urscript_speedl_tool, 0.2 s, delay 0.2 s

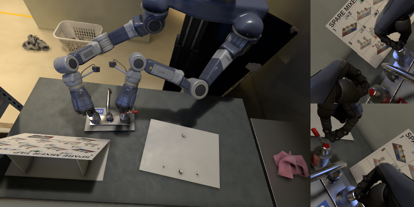R -223 698 356, 1 100 -1, 48 -2 -88, 0, tips 14 40 124, 23 47 124, 6 51 124, -10 41 61, -21 40 55. L -71 669 370, 0 100 0, 36 0 93, 0, tips 16 -45 124, 24 -52 125, 6 -50 125, -10 -42 59, -22 -40 54. Base. Camera 828, 10 85 51, 99 -12 0

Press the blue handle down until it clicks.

speedl(in_tool([-0.002, -0.001, 0.008, 0.00, 0.00, 0.00]), a=5) # right
rq_move(255) # right
set_thumb([0.003, 0.016, -0.003]) # right
set_index([-0.001, -0.013, -0.003]) # right
set_middle([0.001, -0.010, 0.000]) # right
set_ring([0.000, 0.000, 0.000]) # right
set_little([0.000, 0.000, 0.000]) # right
speedl(in_tool([0.000, 0.000, 0.000, 0.00, 0.00, 0.00]), a=5) # left
rq_move(255) # left
set_thumb([-0.006, 0.051, 0.022]) # left
set_index([0.007, -0.023, 0.011]) # left
set_middle([0.001, -0.020, 0.014]) # left
set_ring([0.000, -0.002, -0.005]) # left
set_little([0.000, 0.000, 0.000]) # left
set_base([0.000, 0.000, 0.00])
